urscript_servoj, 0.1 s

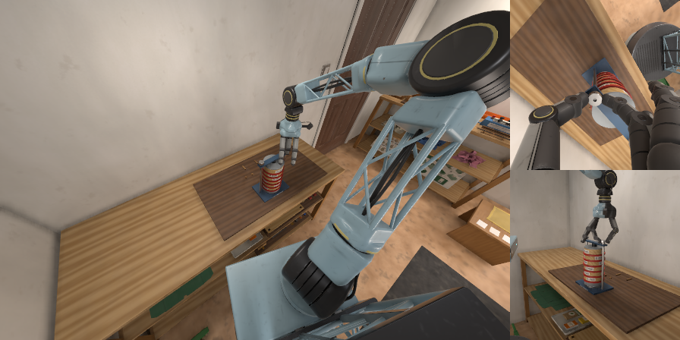R joints 66 32 63 110 -34 58 -146, 618 -176 297, 0 1 -100, -93 38 0, 19, tips 0 -22 175, 30 100 174, 0 20 178, -30 101 174. Torso joints 514. Head -17 48. Camera 15 180 883, 64 -20 -74, -29 -96 0
servoj([1.1489, 0.5657, 1.0988, 1.9279, -0.5854, 1.0204, -2.5423])
rq_move(223)
set_thumb([0.000, -0.022, 0.175])
set_index([0.030, 0.100, 0.174])
set_middle([0.000, 0.020, 0.178])
set_ring([-0.030, 0.101, 0.174])
set_torso([0.514])
set_head([-0.2974, 0.8378])

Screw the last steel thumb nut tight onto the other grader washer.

servoj([1.1410, 0.5530, 1.0807, 1.9277, -0.5682, 1.0134, -2.4804])
rq_move(248)
set_thumb([0.000, 0.004, 0.163])
set_index([0.030, 0.095, 0.176])
set_middle([0.000, -0.020, 0.157])
set_ring([-0.030, 0.099, 0.175])
